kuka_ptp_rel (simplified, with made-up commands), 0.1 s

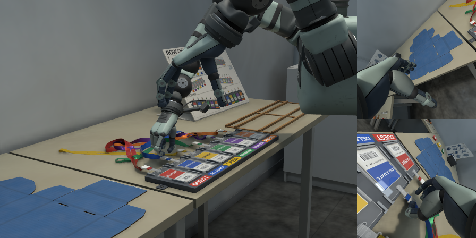R joints 122 -11 15 97 -22 -1 -48, 480 46 28, 0 0 -100, 36 93 0, 11, tips 14 23 91, 14 56 92, 5 37 62, -8 34 55. L joints 154 2 -86 121 -71 -21 -36, 327 458 270, 0 0 -100, -100 0 0, 81, tips 13 10 103, 18 -89 104, 3 -90 105, -11 -90 102. Torso joints 666. Base. Camera 190 1211 427, 21 -95 -24, -98 -21 -2

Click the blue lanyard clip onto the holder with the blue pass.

R: PTP_REL {A1 0.11, A2 0.14, A3 0.87, A4 0.63, A5 0.86, A6 0.45, A7 -0.15}
R: GRIP(7.1)
R: SET_index({index_x 0.2, index_y -2.2, index_z 0.1})
L: PTP_REL {A1 0.04, A2 -0.01, A3 -0.01, A4 -0.08, A5 -0.02, A6 -0.07, A7 0.08}
